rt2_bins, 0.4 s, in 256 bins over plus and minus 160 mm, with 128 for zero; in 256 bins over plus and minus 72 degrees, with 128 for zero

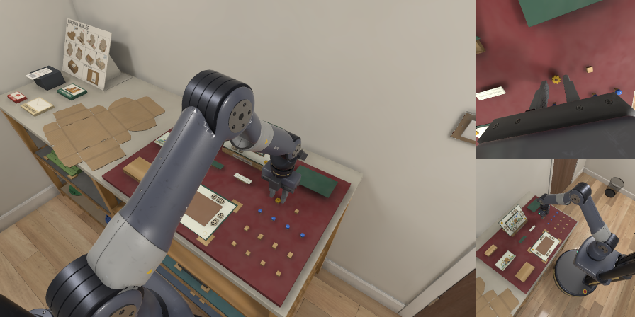R 593 -50 50, 0 0 -100, 0 -100 0, 31. Base. Camera 61 -285 764, 58 43 -69, 59 -81 -1

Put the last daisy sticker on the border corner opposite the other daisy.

0 128 128 121 129 128 128 184 128 128 128
